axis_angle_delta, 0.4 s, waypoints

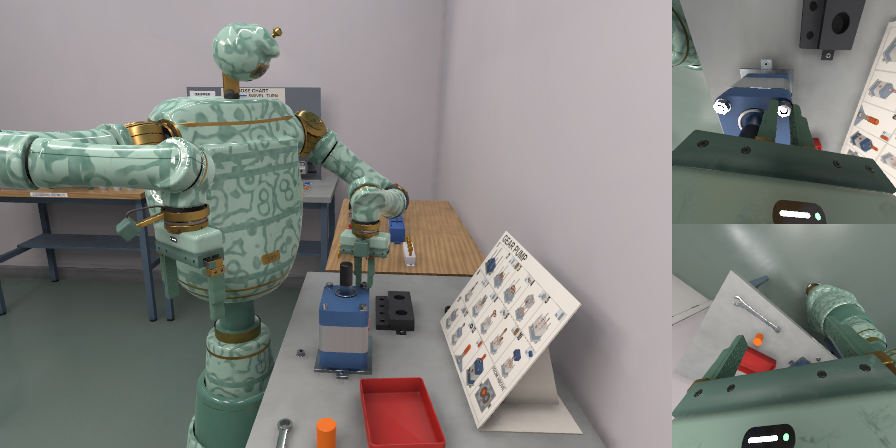R 351 -354 294, 1 0 -100, -100 0 -1, 110. L 339 120 167, 0 0 -100, 92 40 0, 17. Base. Camera 960 -741 621, -61 74 -28, 77 64 0

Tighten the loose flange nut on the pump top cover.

right position: 0.1 0.0 0.0
left position: 0.0 -0.2 0.0; rotation: -0.04 -0.01 -1.00 10.3; gripper: 2.6
base: 0.0 0.0 0.0
